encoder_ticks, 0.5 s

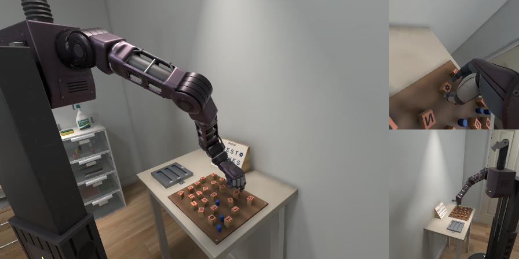R joints 12 65 -63 80 30 -68 144, 262 -496 43, -1 0 -100, -24 -97 0, 17, tips 13 19 104, 12 59 105, 5 37 63, -8 34 56, -18 33 50. Torso joints 893. Base. Camera -355 -658 491, 85 42 -30, 41 -91 -11
2180,2782,1333,2964,2394,1276,3685,17,13,19,104,12,59,105,5,37,63,-8,34,56,-18,33,50,893,0,0,2048

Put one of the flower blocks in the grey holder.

2180,2754,1332,2918,2383,1296,3680,10,13,23,104,12,54,105,5,37,63,-8,34,56,-18,32,50,893,0,0,2048
